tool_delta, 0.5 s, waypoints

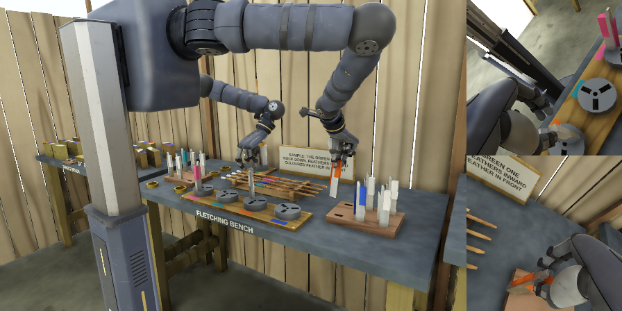R 332 285 949, -7 100 0, 78 6 62, 6, tips 14 36 124, 24 56 125, 7 57 126, -10 43 56, -22 42 51. L 38 299 1038, -2 100 1, 92 1 40, 22, tips 14 -28 125, 24 -65 126, 7 -65 125, -10 -41 59, -22 -40 53. Base. Camera 1221, -2 24 97, 100 6 0

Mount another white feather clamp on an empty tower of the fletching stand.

R581389508514521578494t503524490i497488495m499488494r500499500l500500500 L616485484501500485501t501500500i500499499m499499500r500501506l500501504
